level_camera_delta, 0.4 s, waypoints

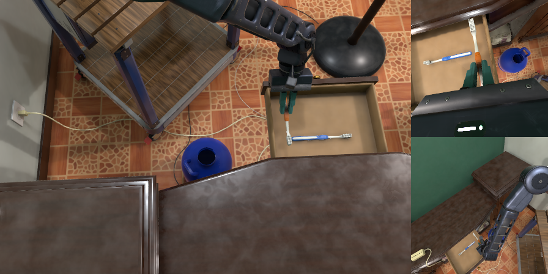R 225 969 402, 2 83 -56, -100 0 -5, 13. Camera 1636, -1 95 31, 100 1 0

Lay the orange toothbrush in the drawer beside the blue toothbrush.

R502559463500500500487
